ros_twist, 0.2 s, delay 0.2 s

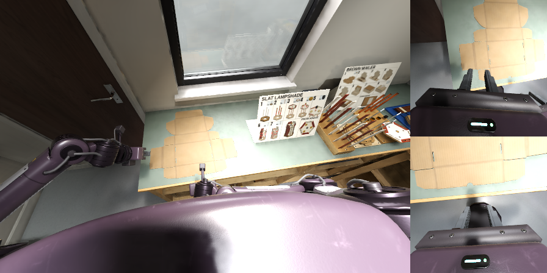R 275 -17 88, 33 0 -94, 0 -100 0, 39. L 418 229 220, 38 -20 -90, -19 -97 14, 27. Base. Head -8 58. Camera 122 -9 788, 52 -7 -85, -14 -99 0

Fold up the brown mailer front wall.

right_twist: {linear: {x: 0.002, y: -0.001, z: -0.004}, angular: {x: 0.00, y: 0.00, z: 0.00}}
right_gripper: {position: 0.000}
left_twist: {linear: {x: 0.121, y: -0.205, z: -0.148}, angular: {x: -0.26, y: 0.50, z: 0.12}}
left_gripper: {position: 0.000}
cmd_vel: {linear: {x: 0.000, y: 0.000}, angular: {z: 0.00}}
head: {pan: 0.00, tilt: 0.00}
